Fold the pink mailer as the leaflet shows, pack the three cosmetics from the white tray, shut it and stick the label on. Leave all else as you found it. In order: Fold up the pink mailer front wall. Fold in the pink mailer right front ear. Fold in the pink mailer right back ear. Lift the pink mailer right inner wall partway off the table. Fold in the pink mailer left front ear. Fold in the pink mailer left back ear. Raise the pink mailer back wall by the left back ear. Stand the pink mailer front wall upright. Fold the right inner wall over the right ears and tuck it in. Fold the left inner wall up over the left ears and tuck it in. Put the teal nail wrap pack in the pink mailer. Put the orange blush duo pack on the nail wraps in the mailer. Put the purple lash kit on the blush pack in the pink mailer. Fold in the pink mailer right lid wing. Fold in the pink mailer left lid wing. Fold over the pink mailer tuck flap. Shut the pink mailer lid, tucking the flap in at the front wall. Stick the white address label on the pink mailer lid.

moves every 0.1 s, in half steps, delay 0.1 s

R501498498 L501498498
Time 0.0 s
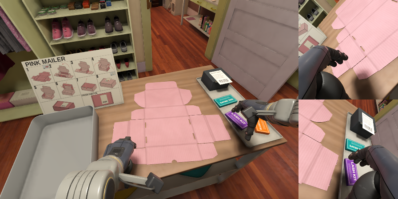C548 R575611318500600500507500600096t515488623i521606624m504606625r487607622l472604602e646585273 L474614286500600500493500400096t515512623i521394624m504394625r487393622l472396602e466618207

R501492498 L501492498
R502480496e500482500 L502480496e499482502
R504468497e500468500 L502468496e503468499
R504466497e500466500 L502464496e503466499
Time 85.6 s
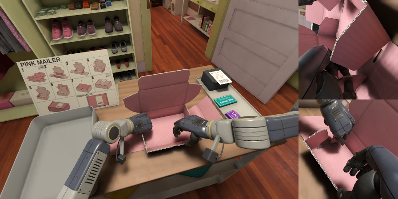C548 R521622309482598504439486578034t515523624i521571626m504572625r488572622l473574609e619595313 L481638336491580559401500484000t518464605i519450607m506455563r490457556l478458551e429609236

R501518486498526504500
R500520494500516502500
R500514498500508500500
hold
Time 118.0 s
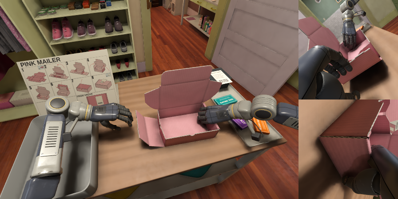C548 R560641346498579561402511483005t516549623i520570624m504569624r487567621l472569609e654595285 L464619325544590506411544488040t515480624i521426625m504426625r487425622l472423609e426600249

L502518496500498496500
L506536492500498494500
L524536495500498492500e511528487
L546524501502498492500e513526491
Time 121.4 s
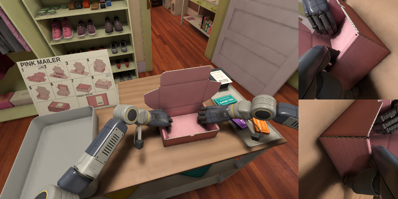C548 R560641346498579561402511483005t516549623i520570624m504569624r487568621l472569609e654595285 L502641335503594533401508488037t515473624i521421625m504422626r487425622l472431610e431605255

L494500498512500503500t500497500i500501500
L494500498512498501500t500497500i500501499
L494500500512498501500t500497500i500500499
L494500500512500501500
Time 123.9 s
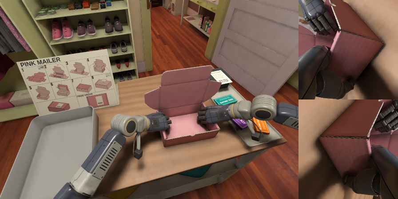C548 R560641346497579561402510482005t516549623i520570624m504569624r487568621l472569609e654595285 L499640335502588547401508489012t515453622i521425625m504426624r488427621l473424610e430608248

Lt506465477i500518495l500501500
Lt504471483i500512497m500506499l500500499
L502498500t504474486i500507499m500503500r500501500
L502500500504502498500l500501500
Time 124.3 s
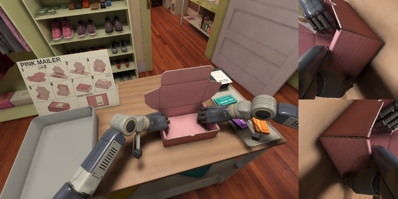C548 R560641346497579561402510482005t516549623i520570624m504569624r487568621l472569609e654595285 L499640335501589546401507488006t516452622i521431624m504430624r488431621l473425609e430607248

L502504498510500501500t504472485i499510498m500505499r500504500l500502500
L504508498516500501500t503471484i499511497m500506498
L504510498518500501500t503470483i499512497m500507498r500506499l500502500
L506514496518502503500t503466479i499514496m500508498l500502500
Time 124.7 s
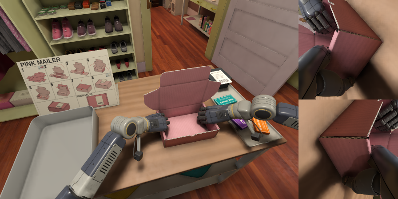C548 R560641346498579561402511483005t516549623i520570624m504569624r487568621l472569609e654595285 L499641335500586552401507488006t517452623i521430624m504430624r487431621l473427609e431610245

L506520496520502505500t503462474i499516495m500509497l500503500e506518470
R506520502 L506522496522502505500t505459471i499519494r500503499
Lm500509496r500502500l499502500
Ll499500500
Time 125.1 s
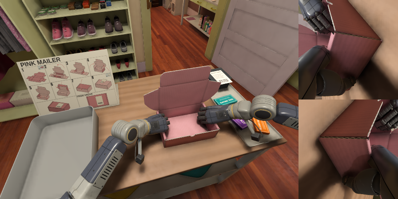C548 R560641346498579561402511483005t516549623i520570624m504569624r487568621l472569609e654595285 L499640335498583556401507486006t519452623i522432624m504431624r487431621l473429609e430610244

hold
Lr500500499l500498500
L504526496t503462474i499515495m500507497
L504530496t502465478i499513496m500506498r500501499
L504534496t502468480i499512497m500505498r501504499l500501500
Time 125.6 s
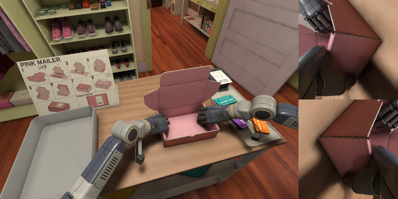C548 R560641346498579561402511483005t516549623i520570624m504569624r487568621l472569609e654595285 L499641335498583556401507486006t519452623i522432624m504431624r487430621l473428609e431610244

L504538496t501469482i498511497
L504540496t501470483i498510497
Lt501471483m500504498
Lt501471484i499509498
Lt501472484l500499500
hold
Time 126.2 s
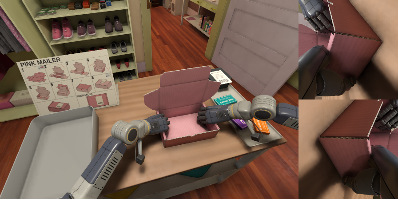C548 R560641346498579561402511483005t516549623i520570624m504569624r487568621l472569609e654595285 L499641335499583556401508486006t518453624i521432624m504431624r488431621l473428609e431610243

Lt501472485m500504499
hold
L504538498514506507500t501483492i500505499m500502499r500502500
L506530498508506506500t500497499i500501500m500501500r500501500
L506522500502506504500t500501500i500499500m500499500r500499500l500499500
L506516502496506502500t501502500i500497500m500497500r500497500l500497500
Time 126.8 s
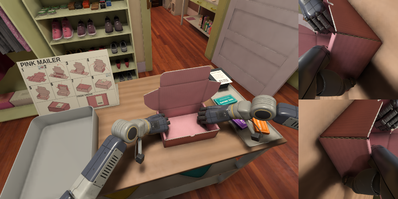C548 R560641346498579561402511483005t516549623i520570624m504569624r487568621l472569609e654595285 L500641335500585553401508487008t517455624i521432625m504431624r488432621l473428609e431610245

L506508502494504500500t501502500i500496500m500495500r500495500l500496500
L506498504490502499500t501501499i500497500m500498500r500498500l500498500
L506494504490500499500t501500499i500501500m500502500r500502500l500502500
Lt501499499i500504500m500505500r500505500l500505500
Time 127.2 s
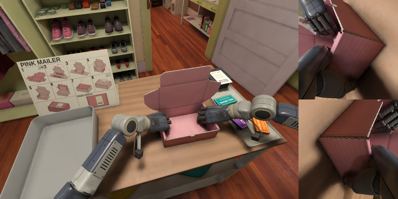C548 R560641346498579561402511483005t516549623i520570624m504569624r487568621l472569609e654595285 L500641335502589545401508489017t517460625i521428625m504428624r488428621l473425609e430608249

L502498500t501498499i500506500m500506500r500506500l500505500
Lt501497499i500507500m500506500
Lt501496499
Ll500501500
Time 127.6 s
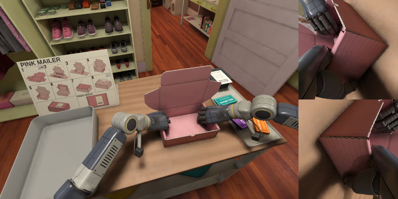C548 R560641346498579561402511483005t516549623i520570624m504569624r487568621l472569609e654595285 L501640335502589545401508488010t518460624i521435625m504435624r488434621l473430609e430607250

Lt500496499
Lt498498499i500499500m500499501
L500502498502500500500t497502500m500503501r500504500l500505500
L500502498506500500500
L498502498508500502500i500499500m500505500r500504500l500505500
L496502498508498502500t500490496i500504499m500502498r500501500l500503500
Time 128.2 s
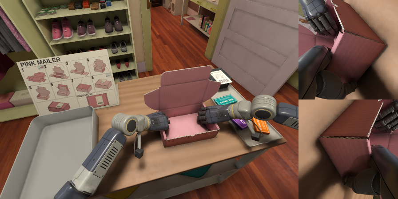C548 R560641346498579561402510483005t516549623i520570624m504569624r487568621l472569609e654595285 L501640335502589546401508489011t516462624i521434625m504436626r488437621l473434609e430608249

L496502496508498502500t503472487i500514496m501507496r500504499
L494502496510498503500t506459475i499522492m501512494r500506498
L496502498508498500500t506460474i499523491m501513494r501508497l500503499
Ll500504499
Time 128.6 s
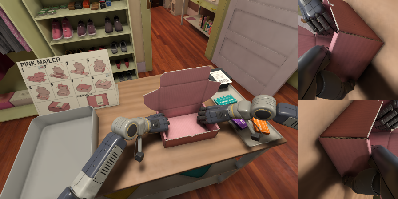C548 R560641346497579561402510483005t516550623i520570624m504569624r487568621l472569609e654595285 L500641334500586551401507488003t516456622i521438624m504437625r487437622l473436609e430609246

hold
Lr500506498
hold
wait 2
L498502500508500500500
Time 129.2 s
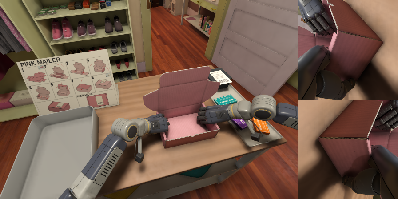C548 R560641346497579561402510483005t516550623i520570624m504569624r487568621l472569609e654595285 L500641334500586552401507488003t516456622i522438624m505438625r488437622l473437609e431610245

L500506500512500501500
L500510500512498503500
L500514498514498503500t504463475r501507498l501504499
L500518498516500503500
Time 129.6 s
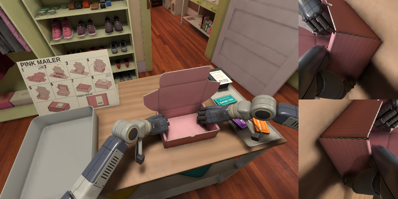C548 R560641346497579561402510483005t516550623i520570624m504570624r487568621l472569609e654595285 L500641334499584555401507487003t517456622i522438624m505437625r488437622l473437609e431611243

L500520498518500505500
Lt505462474l500502500
hold
hold
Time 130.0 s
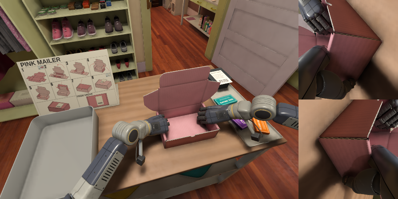C548 R560641346497579561402510483005t516550623i520570624m504570624r487568621l472569609e654595285 L500641334499583556401507487003t517455622i522438624m505437625r488437622l473436609e431611243

R504522500502498504500t501506498i500498500m500499500r500499500 L500524496t502479489i499511496m500506497r500504499l500502500
R502524498501496510500t501500500i500499500m500499500r500499500 L500526492518500505500t500501500i500501500m500501500r500501500l500500499
R498526494501494512500t500499500i500502500m500502500r500502500l500502500 L501530490516498507500t500501500i500499500m500499500r500499500l500499500e506520462
R498526494501494512500t500499499i500504500m500504500r500504500l500503500 L501530488t500502500i500497500m500497500r500497500l500497500
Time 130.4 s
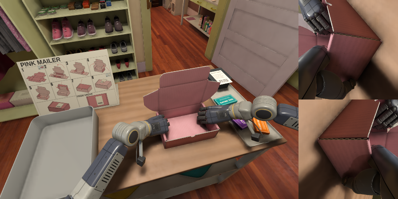C548 R559641345492580560402503482009t515545624i520569624m504569624r487568621l472570609e654596283 L500641334498582557401508485006t517458623i522437625m505436625r488436623l473435609e431612242

R498526492501492514500t501499499i500506500m500505500r500505500l500505500 L499520490t500503500i500496500m500496500r500496499l500496500
R498526492503492512500t501490499i500511501m500508500r500508500l500508500e506522474 L498510492t500513500i500491500m500492500r500492499l500492500
R498516496504494500500t502471499i501522501m500516501r500515500l500515500e502502496 L498500494t499523501i499487501m500488500r500490499l499489500
R502506500505496488500t502458497i501529500m500522501r500519501l500517499e497484516 L500494496t499519501i499491500m499493500r500493500l499492500
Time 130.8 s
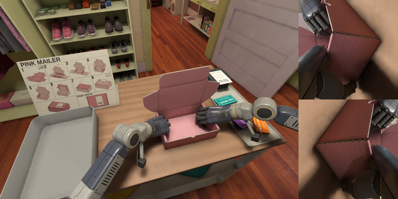C548 R557642345484581556402495480024t514537624i520577624m504576625r487575621l472577609e655598282 L500641333497582558401506485020t517465623i522430625m505430625r488430622l473429609e431612241

R500496502507498482500t500464499i502533497m500522501r500521500l500516497 L502494498509500509500t499511501i499498500m499498500
R498490504505500482500t499482500i503527494m500512500r500513500l501508498 L504496498505500510500
R498482502499502490500t499496501i502512496m500503500r501504500l500503499 L506498500503500512500
R500476498488502497500t500501501i500494502m500496499r501497500 L508500500501498512500
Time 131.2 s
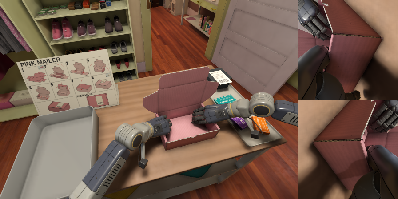C548 R557640345494582556402507479092t515499624i522612622m504599626r487598622l473595607e654592287 L500640333492580560401501485040t515481624i521425625m504426625r488425622l472423609e431611241

R500468494480504503500i499490503m500494499 L508500500499498512500
R500460494472504504500i499490503r500498500 L506500500499498512500
R503446490464502506500i500497500m500498500 L504500500
R507434486460502506500i500497499e493466522
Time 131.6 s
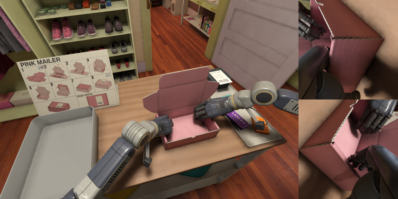C548 R558631343493592537402500481080t515500625i521596627m504594625r488594622l472594607e652586292 L501640333484579559402492484039t515481624i521426625m504426625r488425622l472423609e431610247

R517428483460504504500i500501499e497462516
R527430482462506504500e504466506
R543456489474520504500i500498499e519482481
R556486497486534503500e535494456
